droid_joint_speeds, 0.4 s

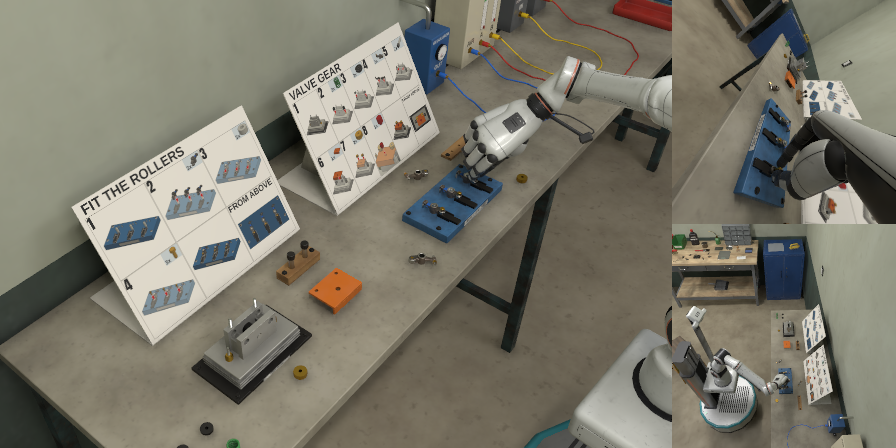R joints 28 17 96 28 83 -161, 642 -116 59, 43 1 -90, 15 99 8, 0, tips 22 52 177, 23 79 178, 9 62 97, -14 59 87, -30 57 78. Torso joints 346. Base. Camera -44 1082 1099, 51 -54 -67, -72 -69 0

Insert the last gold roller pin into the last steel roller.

[0.00, 0.01, 0.01, 0.01, -0.02, -0.01, 1.00, 0.000, 0.000, 0.000, 0.000, 0.000, 0.000, 0.000, 0.000, 0.000, 0.000, 0.000, 0.000, 0.000, 0.000, 0.000, 0.000, 0.000, 0.000, 0.000]
